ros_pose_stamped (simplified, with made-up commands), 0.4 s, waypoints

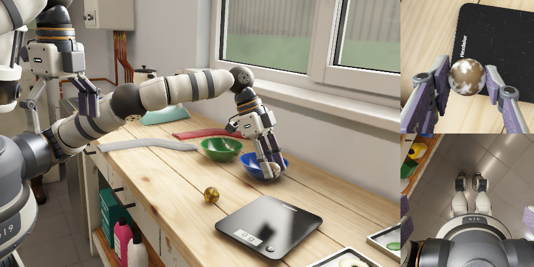R 280 28 261, 0 0 -100, 0 -100 0, 120. L 613 350 116, 44 -6 -90, -18 -98 -2, 40. Camera 750 -404 439, -38 87 -31, 91 41 3
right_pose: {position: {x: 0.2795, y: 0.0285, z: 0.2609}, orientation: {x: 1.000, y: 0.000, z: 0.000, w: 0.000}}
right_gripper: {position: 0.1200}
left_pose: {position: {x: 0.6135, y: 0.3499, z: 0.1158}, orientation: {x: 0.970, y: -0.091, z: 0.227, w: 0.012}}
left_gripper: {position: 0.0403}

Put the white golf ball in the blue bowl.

right_pose: {position: {x: 0.2797, y: 0.0284, z: 0.2607}, orientation: {x: 1.000, y: 0.000, z: 0.000, w: 0.000}}
left_pose: {position: {x: 0.5471, y: 0.5058, z: 0.1135}, orientation: {x: 0.969, y: -0.049, z: 0.244, w: -0.012}}
left_gripper: {position: 0.0307}
